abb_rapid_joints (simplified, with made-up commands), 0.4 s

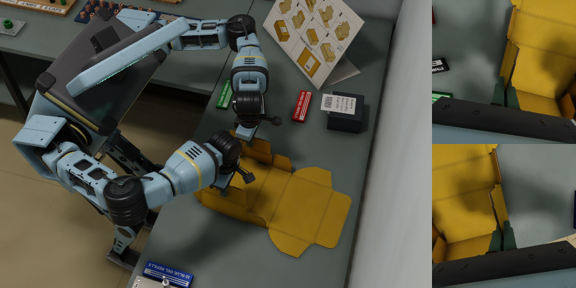R joints 139 23 -105 94 -76 86 -112, 522 -100 912, -1 -8 -100, 0 -100 8, 2. L joints 129 24 -91 94 -85 95 -111, 524 101 912, -1 8 -100, 0 -100 -8, 2. Torso joints 339. Base. Camera 890 -834 2229, -28 54 -80, 91 41 -4
T_ROB_R: MoveAbsJ [139.1,22.8,-105.1,93.6,-75.6,85.7,-112.1], v10, fine, tool0;
T_ROB_R: g_MoveTo 2.3;
T_ROB_L: MoveAbsJ [128.9,24.3,-91.2,93.6,-84.6,95.5,-110.7], v10, fine, tool0;
T_ROB_L: g_MoveTo 2.3;
Set_torso [339.2];
Set_base [0.0,0.0,0.0];

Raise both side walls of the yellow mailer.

T_ROB_R: MoveAbsJ [139.1,23.5,-104.8,94.1,-75.5,85.3,-112.1], v10, fine, tool0;
T_ROB_R: g_MoveTo 42.3;
T_ROB_L: MoveAbsJ [128.7,24.6,-91.0,93.5,-84.3,95.3,-111.2], v10, fine, tool0;
T_ROB_L: g_MoveTo 42.3;
Set_base [0.0,-0.1,0.0];
